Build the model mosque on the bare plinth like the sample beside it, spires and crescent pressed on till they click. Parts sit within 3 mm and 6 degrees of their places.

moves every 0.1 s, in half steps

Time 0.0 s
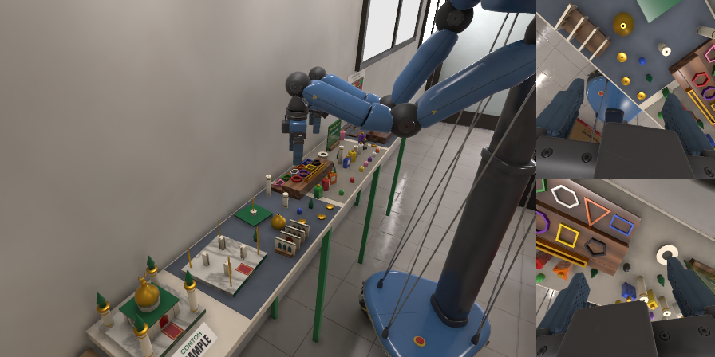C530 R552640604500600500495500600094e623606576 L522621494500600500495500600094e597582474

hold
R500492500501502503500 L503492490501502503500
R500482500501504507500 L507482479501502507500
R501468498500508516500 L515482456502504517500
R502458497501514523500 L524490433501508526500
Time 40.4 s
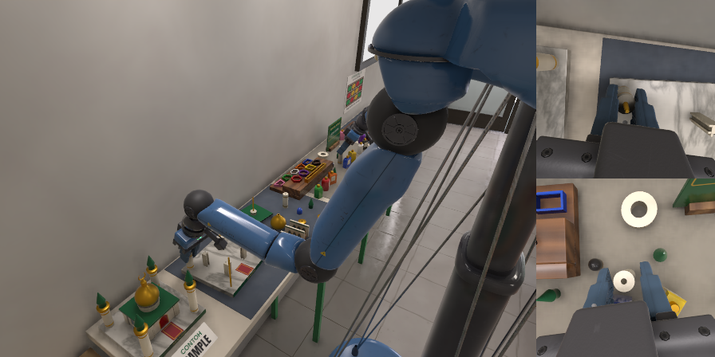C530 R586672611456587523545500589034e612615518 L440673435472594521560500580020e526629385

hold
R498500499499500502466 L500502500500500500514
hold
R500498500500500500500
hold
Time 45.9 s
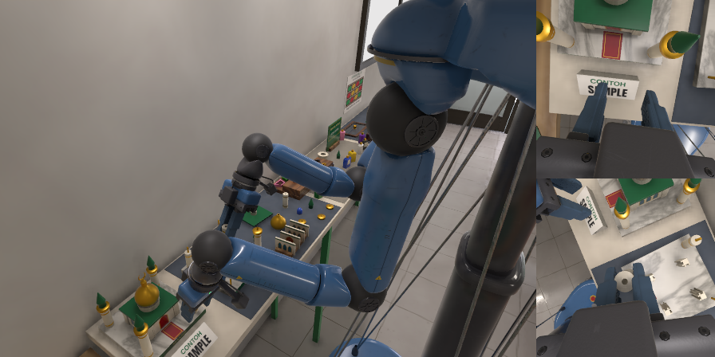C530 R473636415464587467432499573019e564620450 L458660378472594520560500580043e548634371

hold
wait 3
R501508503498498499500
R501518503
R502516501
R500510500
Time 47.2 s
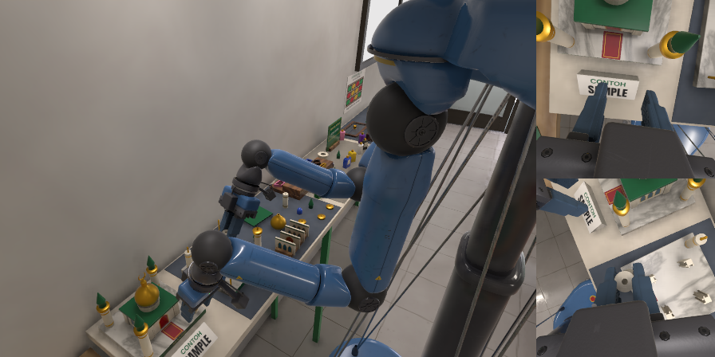C530 R472641415465587466431500572019e565621451 L458660378472594520560500580043e548634371

hold
hold
R500516500
R500536500
R502556501
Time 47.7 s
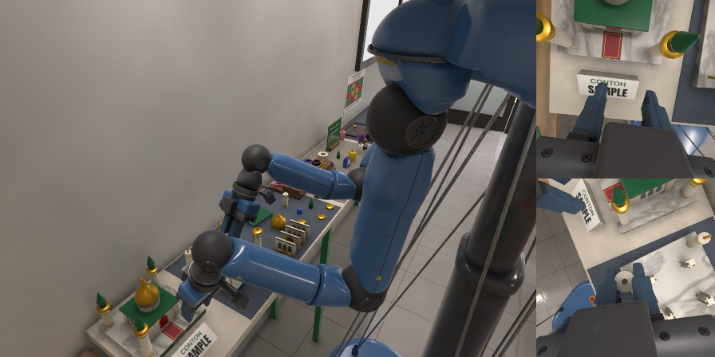C530 R472645415465587466431500572019e566622451 L458660378472594520560500580043e548634371

R502568501
R500572500
R500570500
R502558501
R502542501
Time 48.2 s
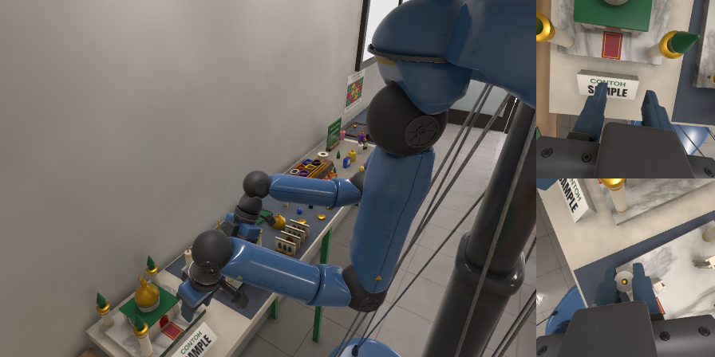C530 R472664415465587466431500572019e570624452 L458660378472594520560500580043e548634371

R500526500
R500514500500500500515
hold
hold
hold
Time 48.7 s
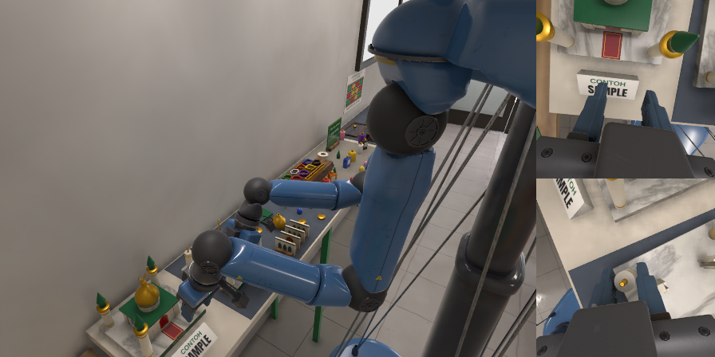C530 R472668415464587466431500572034e571624452 L458660378472594520560500580043e548634371

hold
hold
R502496501
R502478501
R500456500 L502496501
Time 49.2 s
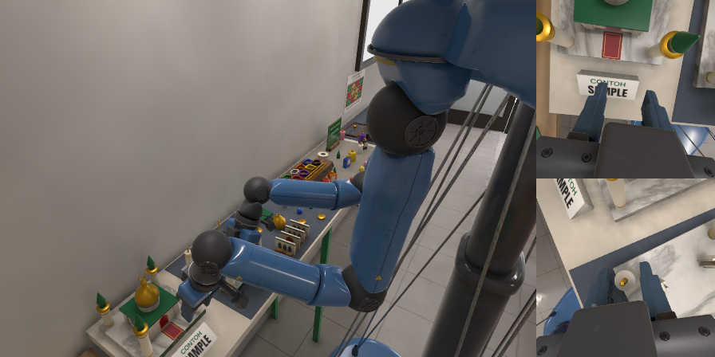C530 R473666415465587466431500572034e571624452 L458660378472594520560500580043e548634371

R498428499 L503480504
R503412504500502500500 L508464514
R515424531501508498500 L523458540499500502500
R529450562501516498500 L540464568
R543476583501522498500 L551478586500500504500
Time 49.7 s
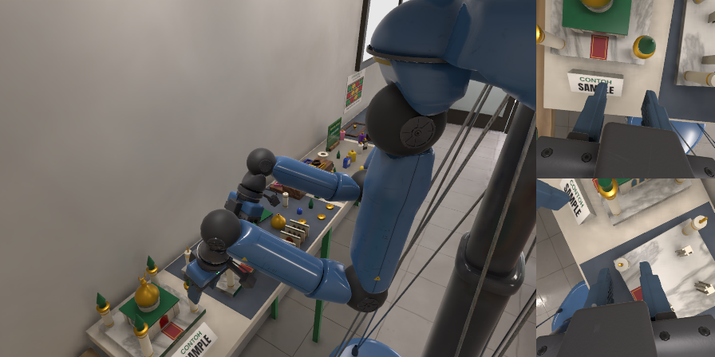C530 R475647422463587469436500577034e571625454 L463652386472594520560501580043e550634371

R549494594502524497500 L556492593502500505500
R548500598502526497500 L556498593503500504500
R547502597502528497500 L555500590505500503500
R547502597502528497500 L553500589505500503500
R547502597502530497500 L552500591506502501500
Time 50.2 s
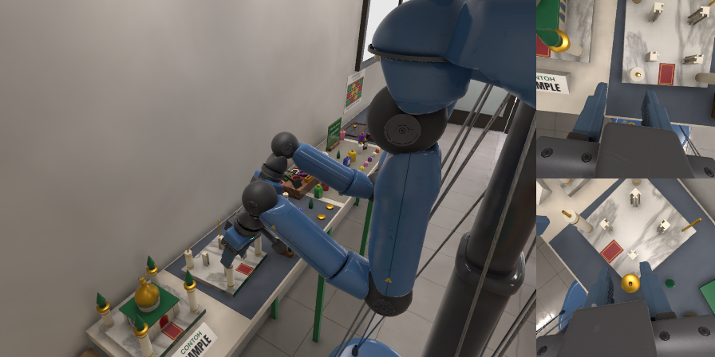C530 R489646448459589480457500590034e584630461 L478651411468592521559502581043e560634367

R548504598503532495500 L554500592507502499500
R548502598503532495500 L554500592505500498500
R548502598502532497500 L555500595505500496500
R548502598502532497500 L555500595505502496500
R548502598501532494500 L556502593503502495500
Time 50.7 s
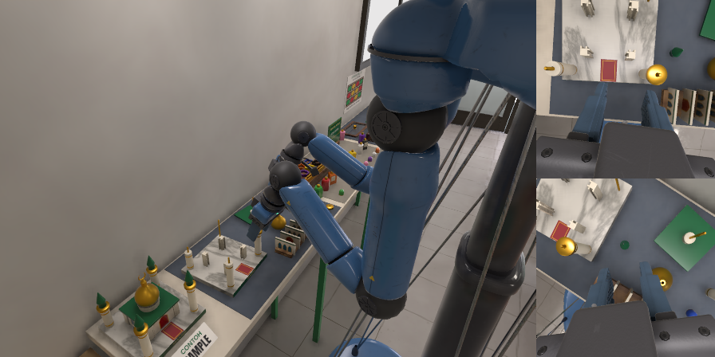C530 R502647475458590494486500599034e595633465 L493651437469592525560498580043e556634367

R548500598501532494500 L555502590500500491500
R547500597500534496500 L555500590499500490500
R549502596500534496500 L557500591497502489500
R549502596500532496500 L557500591496502491500
R549500596502532497500 L557502591493500492500
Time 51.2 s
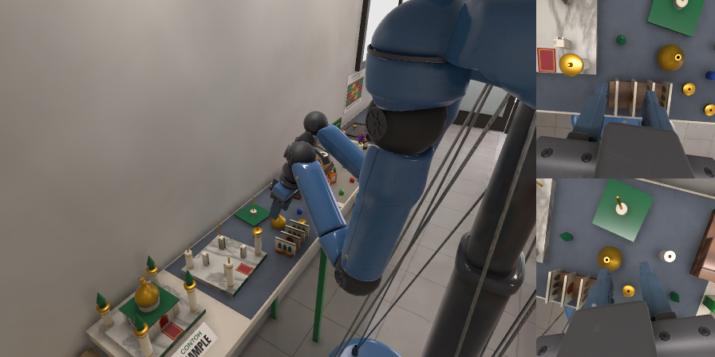C530 R516647502462592506517501598034e600633467 L509651462476594523560495580043e548634382

R549500596500530496500 L558506589491500491500
R549500596500530496500 L556512589491502491500
R548500598500530496500 L553526585493502492500
R549500596500528496500 L550540578492500493500
R549500594500526496500 L542558565491500495500
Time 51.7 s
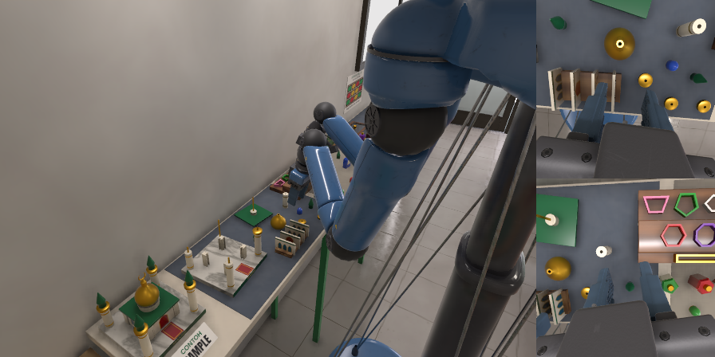C530 R530647529468594515544500590034e599633473 L524657485483597515560498580043e547628403

R547500588499524497500 L533572551493500496500
R540502575499520497500 L521572532496500495500
R531506559501514498500 L509564517
R520512539501510498500 L502548505499502497500
R510514519501506498500 L500530500
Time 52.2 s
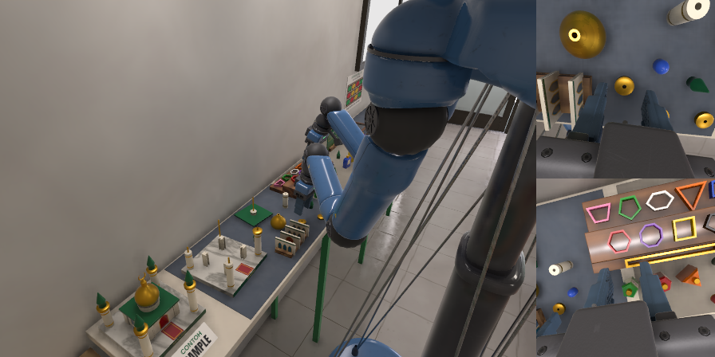C530 R540648547473594519558500582034e598631480 L530673494486598510560501580043e548626409

R503508506 L498514499
R502502501500502500500
hold
hold
L500514500
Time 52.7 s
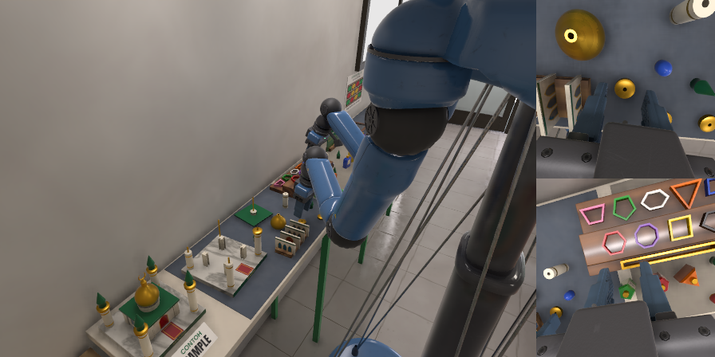C530 R540650549474594520560500580034e598631480 L530676493486599510560500580043e548626409

L501530498502498501500
L501538498
L501540498
L500532500
L500520500
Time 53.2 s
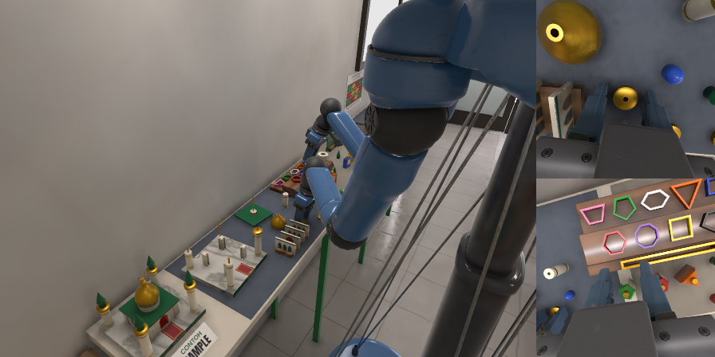C530 R540650549474594520560500580034e598631480 L530686493486598510559500580043e548626408

hold
hold
L501500498500500500460
L501500498500500500460
L500500500500500500460
hold
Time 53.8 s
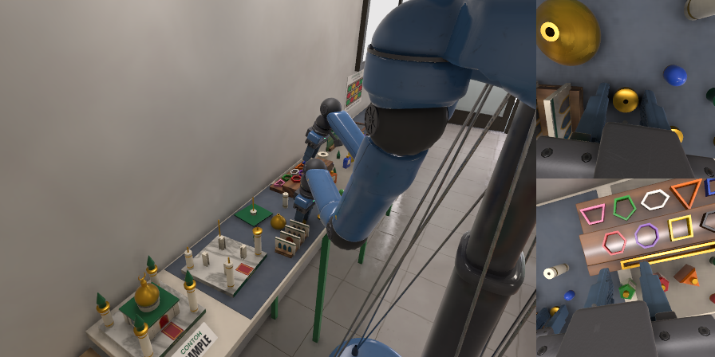C530 R540650548474594520560500580034e598631480 L530687493486598511559500580032e548627408

L500500500500500500468
hold
L500496500
L500478500
R499498497 L497454498
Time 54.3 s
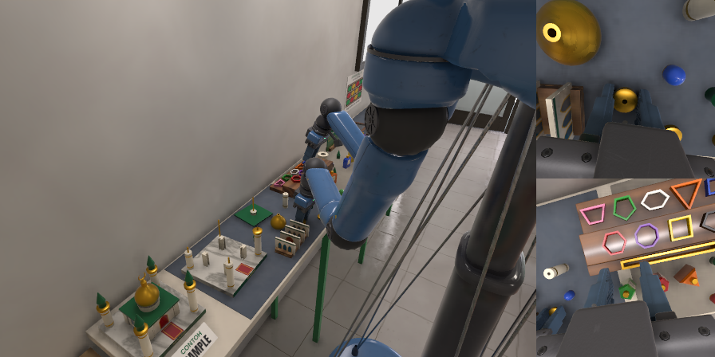C530 R540650549474594520560500580034e598631480 L530685493486598511559500580029e548627408

R490490485 L487428490
R477480471499500497500 L476410482
R457484446497500494500 L457410471
R439494425493500492500 L438422459
R430504415493500492500 L423444450
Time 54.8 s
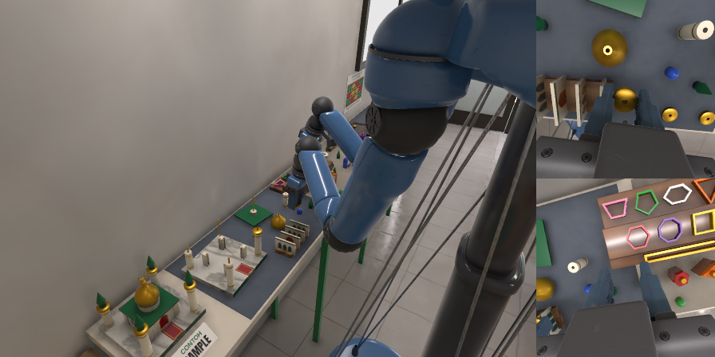C530 R532647537477596517560500580034e594631479 L521663487486598511560499580029e545627406

R432514416493500492500 L414462445
R443540425491500491500 L411476441
R455562441491500491500 L411486439
R473572462495500493500 L410494440
R487566482496498495500 L410498440
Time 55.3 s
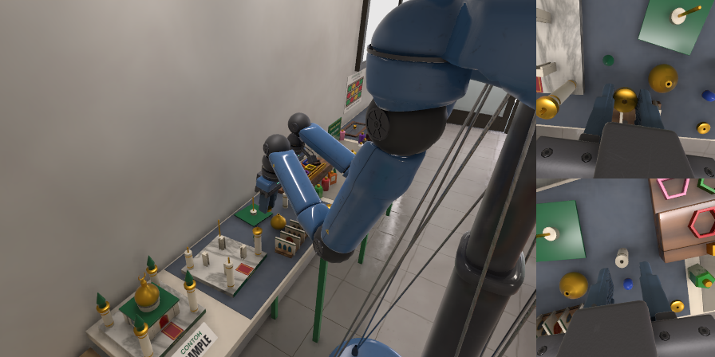C530 R517659519486598512560499580034e589631474 L496657471486598511560499580029e538629399

R495550493 L410500440
R499532497498500499500 L410500440
R501514498 L408500439
L408500439497500501500
L410500440
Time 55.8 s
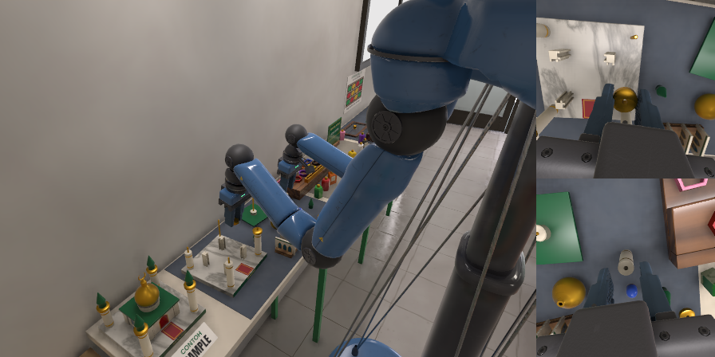C530 R517667518488599510560499580034e590631474 L471657455486599510560500580029e530628395

L410498440
L410498440
L415500443
L427498450
L440498460
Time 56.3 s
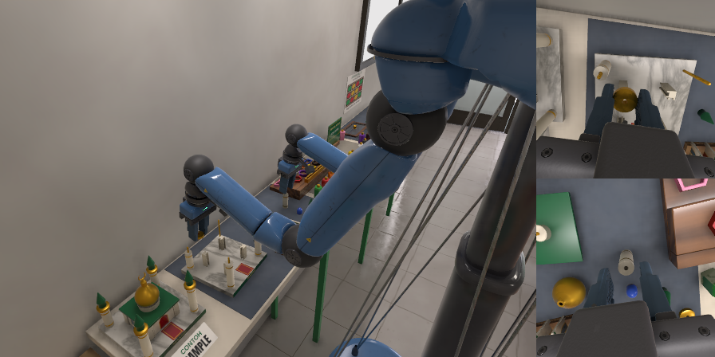C530 R517667518487599510560499580034e591631474 L447657439487599510560500580029e519625393

L458498472
L473498483
L489500491
hold
hold
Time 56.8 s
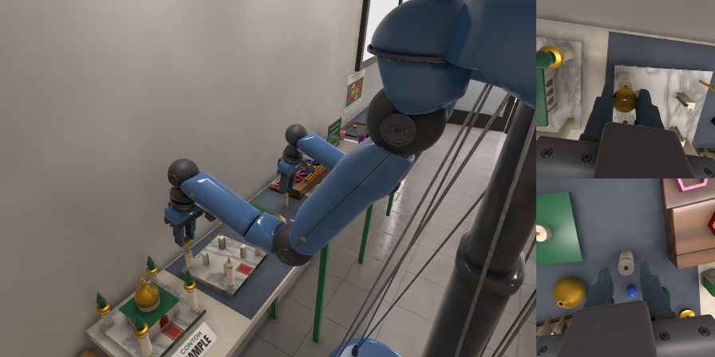C530 R517667518487599510560499580034e590631474 L440657435486599510560500580029e515624392

hold
hold
L502498501
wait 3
R500514500499500502500 L503514499502500501500
R500530500501500503500 L504528500
